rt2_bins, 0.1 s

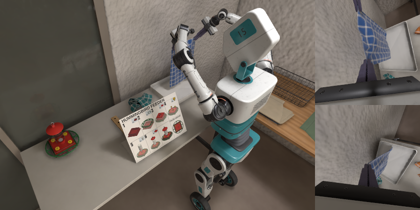R 635 -256 415, 56 29 -78, -81 2 -58, 2. L 637 -30 408, 55 -30 -78, -82 1 -58, 2. Base. Camera -314 923 1120, 56 -46 -69, -64 -77 0

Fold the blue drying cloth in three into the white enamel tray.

0 133 127 127 128 128 128 255 133 129 126 128 128 128 254 128 128 128
